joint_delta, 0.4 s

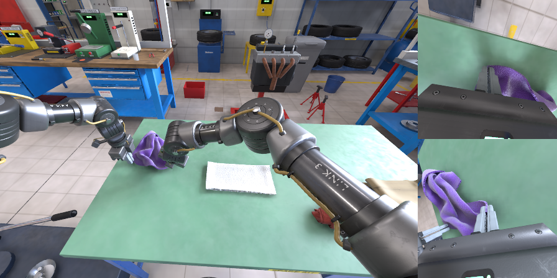R joints 92 -18 -117 68 -48 -19 14, 604 164 827, 51 26 -82, -19 -89 -40, 3. L joints 100 34 -127 77 -58 12 -138, 614 362 816, 8 0 -100, 100 -5 8, 3. Torso joints 677. Base. Head 0 42. Camera 133 0 1380, 74 0 -67, 0 -100 0

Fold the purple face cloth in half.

R511504529497467520534497 L518505503515486504504502 B500500500
